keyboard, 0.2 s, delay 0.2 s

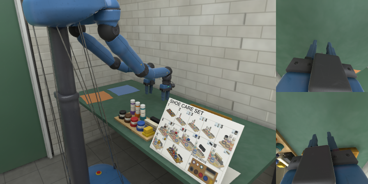R 199 602 1512, -7 100 -5, 79 9 61, 35. L 76 601 1674, -7 100 -6, -79 -9 -61, 35. Base. Camera 680, -1 33 94, 100 3 0

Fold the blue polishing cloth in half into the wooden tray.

B 0 56 0.1
